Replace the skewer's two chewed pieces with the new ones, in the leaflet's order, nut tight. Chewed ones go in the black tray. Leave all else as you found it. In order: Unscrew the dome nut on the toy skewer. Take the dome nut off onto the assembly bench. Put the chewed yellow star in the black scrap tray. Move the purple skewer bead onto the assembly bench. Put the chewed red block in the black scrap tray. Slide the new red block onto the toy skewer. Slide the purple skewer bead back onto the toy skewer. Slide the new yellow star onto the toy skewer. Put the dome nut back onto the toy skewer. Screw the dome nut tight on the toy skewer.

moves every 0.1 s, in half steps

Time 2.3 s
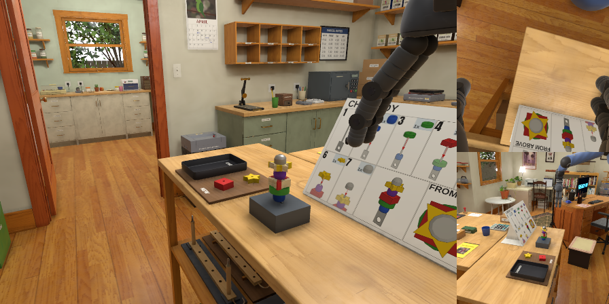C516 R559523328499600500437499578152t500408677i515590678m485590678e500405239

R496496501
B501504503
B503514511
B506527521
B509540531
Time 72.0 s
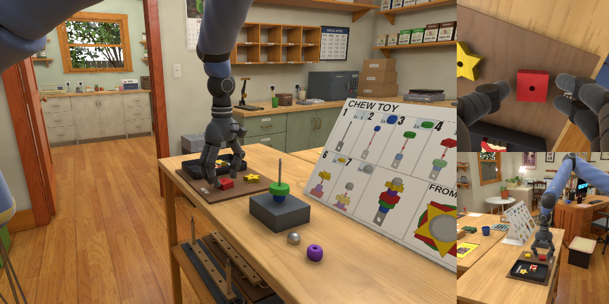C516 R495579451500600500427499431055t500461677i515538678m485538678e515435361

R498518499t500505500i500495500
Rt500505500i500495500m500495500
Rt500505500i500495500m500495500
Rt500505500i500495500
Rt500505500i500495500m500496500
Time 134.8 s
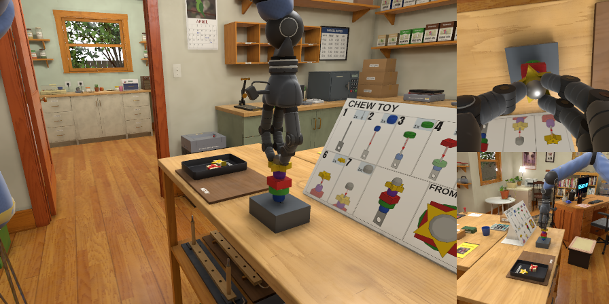C516 R529549408500600500471500596015t500481676i515519677m485518677e498424310

R496500499500520500500
R496496499500496500500
hold
hold
R498498501
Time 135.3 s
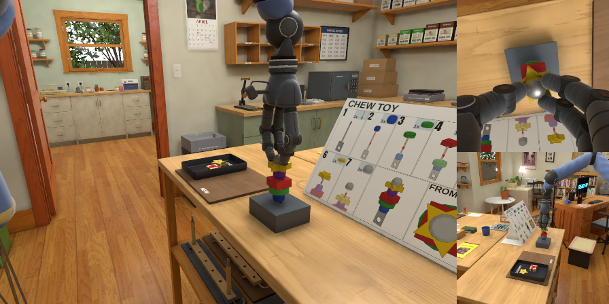C516 R529549408500600500473500596015t500481676i515519677m485518678e498424310

R498498501
R498498501500504500500
R496500501500516500500
R496502501501528498500
R496502499501534498500
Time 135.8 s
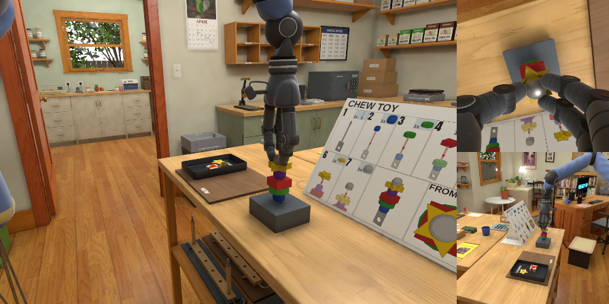C516 R529549408501600500486500599015t500481676i515519677m485518678e498425310

R496502499500536500500
R496502499501536502500
R496502501500536500500
R496502501500528500500
R496502501500518500500
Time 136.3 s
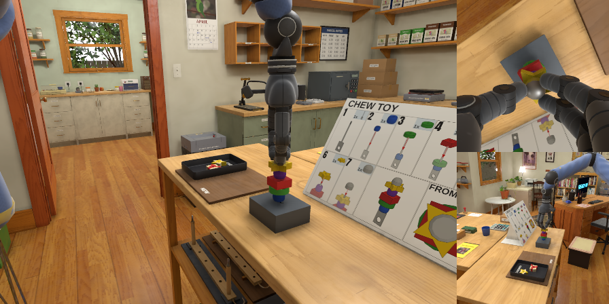C516 R528549408500600500513500599014t500481676i515518677m485518678e499427309

R498502501500514500500
R498502499500514500500i500488496m500484494
R498504499502514499500
R498504499502514499500
R498504499500514500500
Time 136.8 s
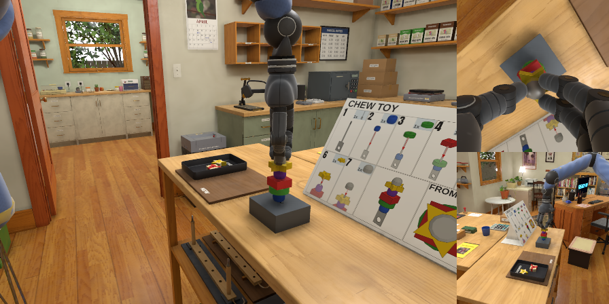C516 R528549408500600500523500597013t500482676i515516676m485518678e500428308

R498504501500514500500
R498504501500512500500t500517493i500491497m500485494
R498504501500512500500t500513495i500495498m500488495
R498504499500514500500t500509497i500498500m500491497
R498506499500514500500t500505498i500501500m500494498
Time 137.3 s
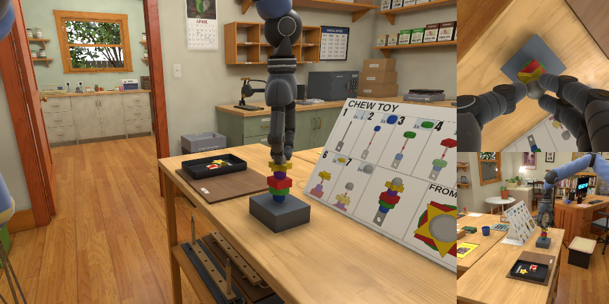C516 R528549408500600500533500594013t500481676i515516676m485519678e500428308

Rt500502500i500503501m500496499
hold
hold
R498496499500500500500t500504499
R496496499i500499500
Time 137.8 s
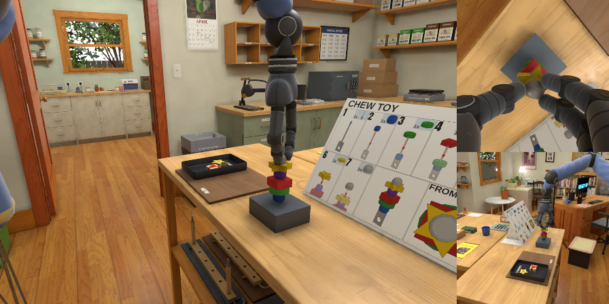C516 R529549408500600500535500594017t500480676i515519677m485518678e500429308

Rt500505499
Rm500497499
hold
R498496499
hold
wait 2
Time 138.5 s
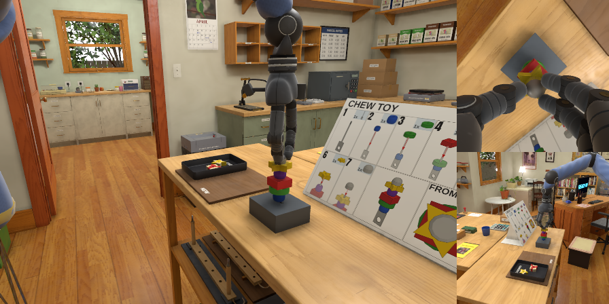C516 R529548408500600500535500593016t500481677i515519677m485518678e500428308

R496498501t500503499i500498500
R496502501t500501500i500499500m500499500
R496506499t500499500i500501500m500501500
R498508499500502500500t500498500i500503500m500502500
R498506499t500497500i500504500m500504500
Rt500496500i500505500m500504500
Rt500488499i500513500m500512500
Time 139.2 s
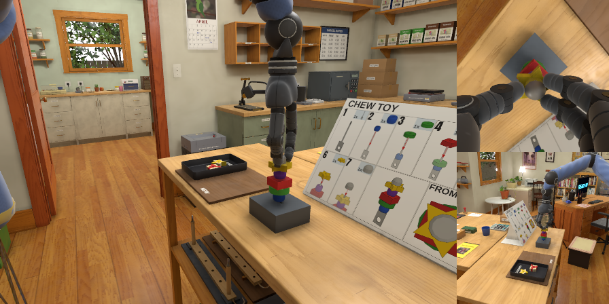C516 R529550408500600500536500593023t500477677i515522677m485522678e500429308

Rt500480499i500524500m500519500
hold
Rt500490500i500509500
Rm500504500
Ri500497501
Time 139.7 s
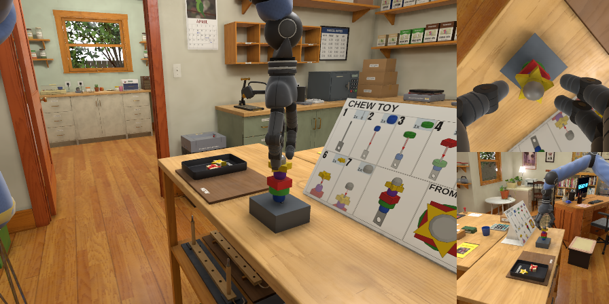C516 R528550408500600500536500593061t500458676i515543677m485540678e500429308

hold
hold
R496494501
R496484501
R498470499
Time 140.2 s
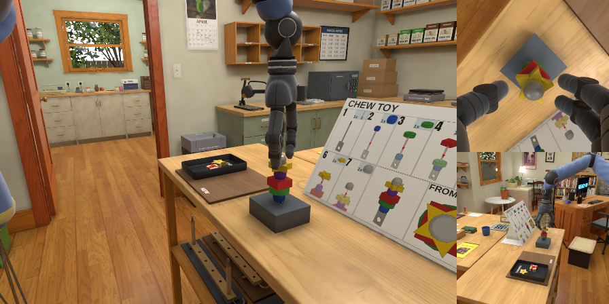C516 R528549408500600500536500593061t500458676i515541678m485540678e500429308

R495452497e482474495
R491436496e463442502
R481424493e455436496
R471418487e458452483
R466426483e458462477
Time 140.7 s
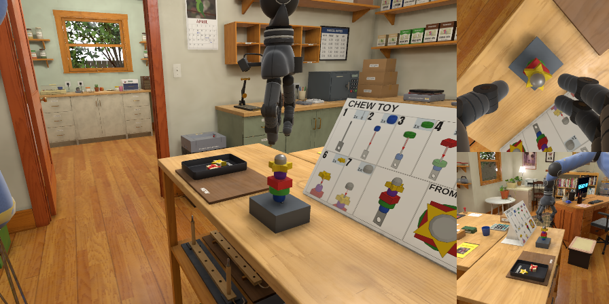C516 R525533407501600500536500593061t500458676i515541678m485540678e490416306

R467438480e449446488
R471452486e455450494
R479466492e474474495
R488482495e492496494
Re501502498
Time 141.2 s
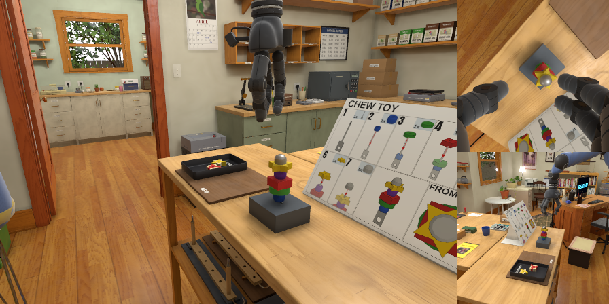C516 R520522404501600500536500593061t500458676i515541678m485540678e481407304

hold
hold
hold
hold
hold
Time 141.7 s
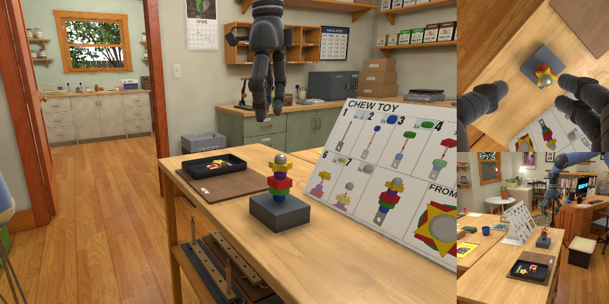C516 R520522404500600500536500593061t500458676i515541678m485540678e481407304

hold
R498498499
hold
hold
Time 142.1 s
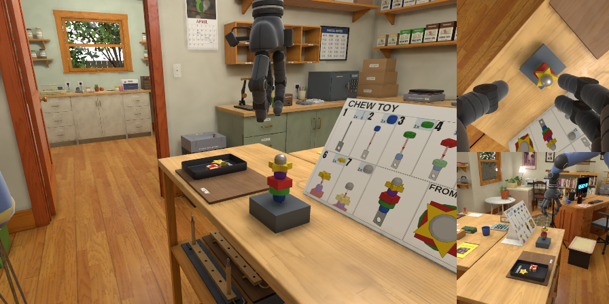C516 R520522404500600500536500593061t500458676i515541678m485540678e481407304

R496496499
done
